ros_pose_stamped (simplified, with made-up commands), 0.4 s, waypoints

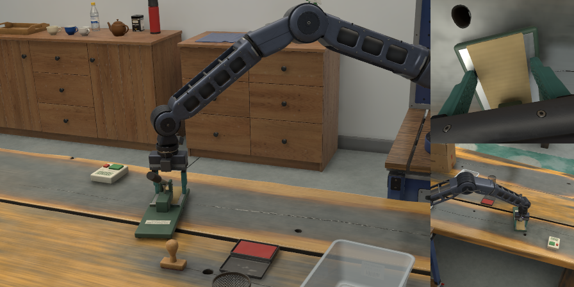R 610 -877 34, 0 0 -100, -28 96 0, 73. Camera 2098 -42 800, -85 -39 -34, -40 92 -4
pose: {position: {x: 0.6100, y: -0.8770, z: 0.0341}, orientation: {x: -0.142, y: 0.990, z: 0.001, w: 0.000}}
gripper: {position: 0.0732}

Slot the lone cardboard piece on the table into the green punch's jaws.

pose: {position: {x: 0.6105, y: -0.8769, z: 0.0488}, orientation: {x: -0.142, y: 0.990, z: 0.002, w: 0.000}}
gripper: {position: 0.0823}
